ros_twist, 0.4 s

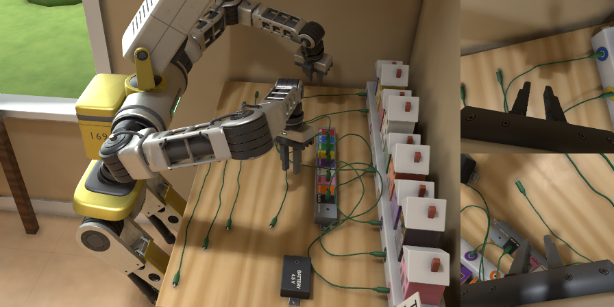R 409 -24 101, 9 -17 -98, -82 55 -17, 25. L 461 443 97, 11 37 -92, 90 -44 -6, 25. Base. Camera 417 -1077 951, -12 78 -61, 99 14 -2

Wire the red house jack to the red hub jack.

right_twist: {linear: {x: -0.054, y: -0.177, z: -0.056}, angular: {x: -0.66, y: 0.61, z: 0.45}}
right_gripper: {position: 0.025}
left_twist: {linear: {x: -0.146, y: 0.077, z: -0.054}, angular: {x: -0.10, y: -0.10, z: 1.00}}
left_gripper: {position: 0.025}
cmd_vel: {linear: {x: 0.000, y: 0.000}, angular: {z: 0.000}}
